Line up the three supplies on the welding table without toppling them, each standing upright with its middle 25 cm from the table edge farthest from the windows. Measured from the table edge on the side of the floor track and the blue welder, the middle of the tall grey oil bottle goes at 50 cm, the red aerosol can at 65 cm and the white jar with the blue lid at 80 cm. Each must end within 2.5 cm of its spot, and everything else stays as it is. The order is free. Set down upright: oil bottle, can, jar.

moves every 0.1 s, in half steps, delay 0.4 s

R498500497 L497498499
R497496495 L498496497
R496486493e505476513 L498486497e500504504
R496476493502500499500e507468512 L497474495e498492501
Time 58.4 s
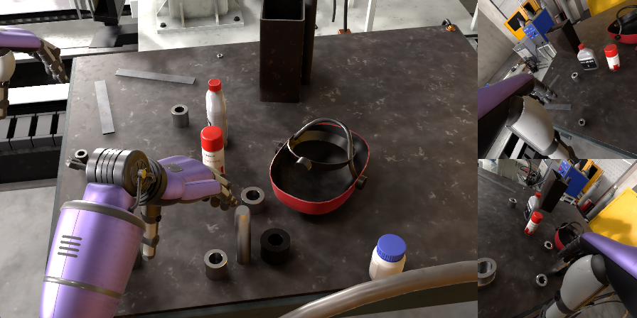C544 R460758465500600500561500579168t526481716i537682718m507683719r478684713l451681680e408737331 L353745568500600500439500421168t526518716i537318718m507317719r478316713l451319680e249720612

R496466493e506456510 L495464496502500499500e497484499
R496458493e504444511 L495458496e497480499
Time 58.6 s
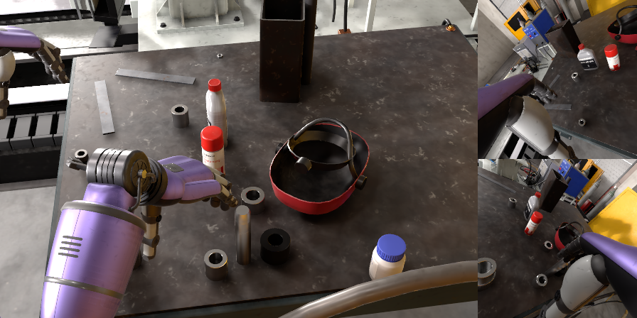C544 R460758465500600500561500579168t526481716i537682718m507683719r478684713l451681680e408738331 L353745569500600500439500421168t526518716i537318718m507317719r478316713l451319680e249720612

R497454495e502436511 L498452497e499478498
R498450497e500430512 L498448497e500476496
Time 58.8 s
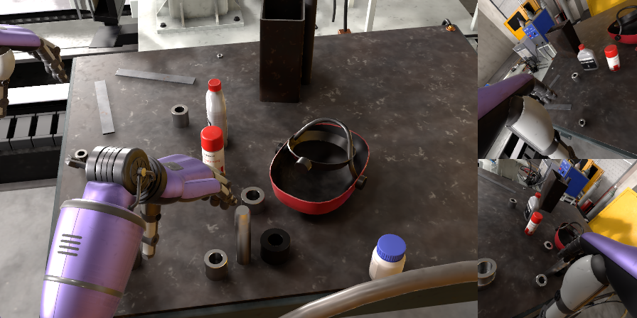C544 R460756465500600500561500580168t526481716i537682718m507683719r478684713l451681680e408737331 L353743568500600500439500421168t526518716i537318718m507317719r478316713l451319680e249719612

R498454497e499436510 L498454497e499478498
R498462497e501444509 L499462498e498482501
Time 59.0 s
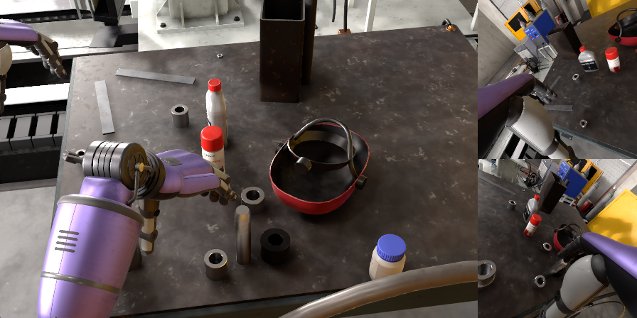C544 R460752464500600500561500580168t526481716i537682718m507683719r478684713l451681680e408734331 L353739568500600500439500421168t526518716i537318718m507317719r478316713l451319680e248715611

R498466497e501446506 L499464498e498482501
R497460495e500440507 L498460497e498480501
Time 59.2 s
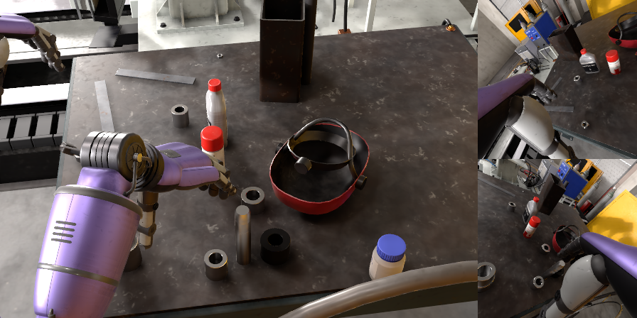C544 R460747464500600500561500580168t526481716i537682718m507683719r478684713l451681680e408729331 L353733568500600500439500421168t526518716i537318718m507317719r478316713l451319680e248711610

R495456496e498434508 L495454496e499476498
R498458497e498436508 L496458498e498478501
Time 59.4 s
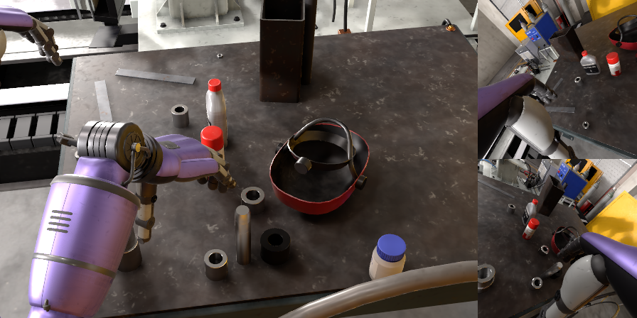C544 R460741464500600499560501580168t526481716i537682718m507683719r478684713l451681680e408723331 L353728568500600500439500421168t526518716i537318718m507317719r478316713l451319680e248707609

R500460496e499436510 L499460498e498480501
R498460497e499438510 L502462499e500480500
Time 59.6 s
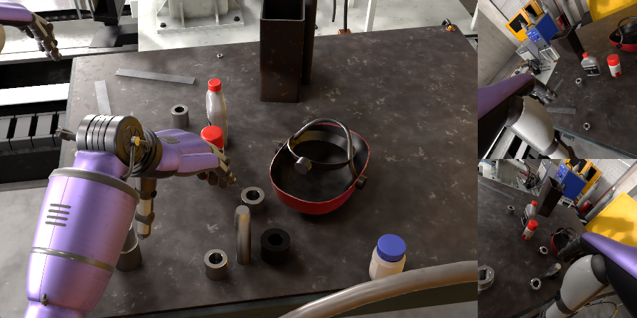C544 R460738464500600500561501580168t526481716i537682718m507683719r478684713l451681680e407718330 L353725568500600500439500421168t526518716i537318718m507317719r478316713l451319680e247703608

R498460497e499438510 L498460497e500480500
R497462495e499438510 L496462498e498480501
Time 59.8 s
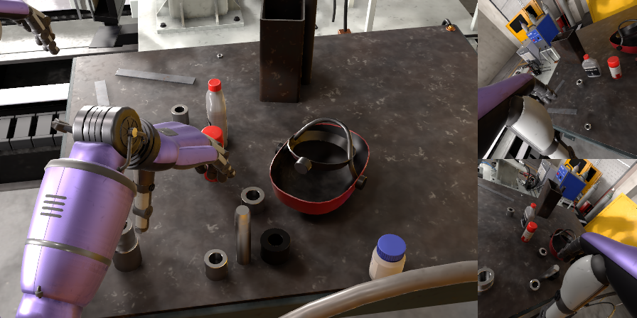C544 R460733464500600500560500580168t526481716i537682718m507683719r478684713l451681680e407713330 L352719568500600500439500421168t526518716i537318718m507317719r478316713l451319680e247699607

R498464497e499440510 L499462498e498480501
R498464497e500440512 L499464498e501482502
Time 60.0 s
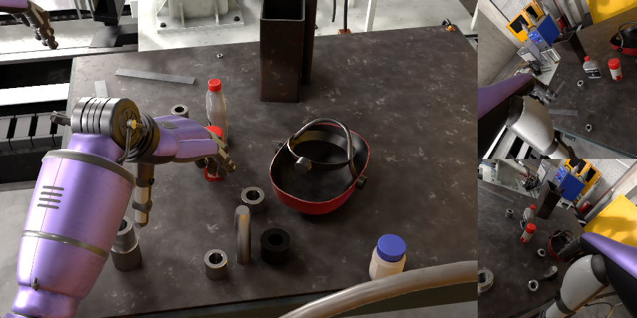C544 R460729464500600500561500580168t526481716i537682718m507683719r478684713l451681680e406708330 L353716568500600500439500421168t526518716i537318718m507317719r478316713l451319680e247695607

R498460497e500434512 L499462498e501480502
R498458497e500432512 L499458498e498478501
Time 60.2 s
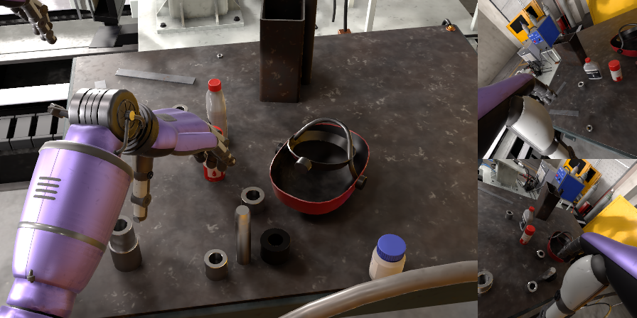C544 R460724464500600500561500580168t526481716i537682718m507683719r478684713l451681680e406703329 L353711568500600500439500421168t526518716i537318718m507317719r478316713l451319680e246692606

R497460495e500432512 L496458498e498476501
R497458495e499430514 L498456497e500476500
